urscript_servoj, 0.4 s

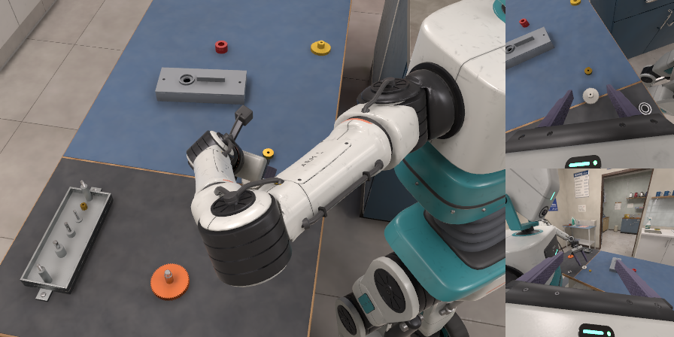R joints 22 47 37 130 -45 89 -5, 276 -197 428, 16 97 -19, 97 -19 -16, 128. L joints 65 115 -97 131 -64 33 -61, 294 344 64, 38 -48 -79, -79 -62 0, 83. Torso joints 400. Base. Camera -312 654 883, 57 -29 -77, -46 -89 0
servoj([0.3828, 0.8290, 0.6475, 2.2652, -0.7839, 1.5548, -0.0862]) # right
rq_move(0) # right
servoj([1.1265, 2.0136, -1.6972, 2.2840, -1.1202, 0.5822, -1.0661]) # left
rq_move(90) # left
set_torso([0.400])
set_base([0.000, 0.000, 0.0000])

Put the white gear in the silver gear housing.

servoj([1.1131, 1.9982, -1.7028, 2.2780, -1.1378, 0.5667, -1.0574]) # left
rq_move(132) # left
set_base([0.000, 0.000, 0.0004])
